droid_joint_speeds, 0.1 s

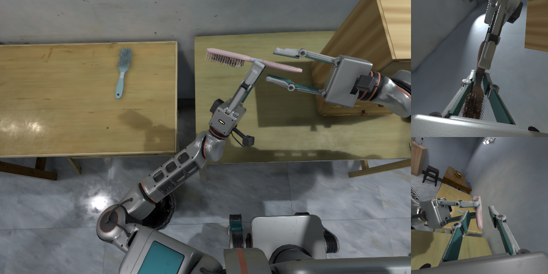R joints 102 21 -73 107 -132 34 -19, 603 166 1147, 37 92 -14, 70 -17 69, 50. L joints 52 58 -53 123 -87 -49 -102, 608 210 1130, 55 -45 70, 56 -43 -71, 20. Torso joints 178. Camera 294 346 1649, 27 -1 -96, -3 -100 0

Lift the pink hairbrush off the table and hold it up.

[0.00, 0.00, 0.00, 0.00, 0.00, 0.00, 0.00, 0.66, 0.00, -0.01, 0.00, -0.01, -0.01, -0.01, -0.65, 1.00, 0.000]
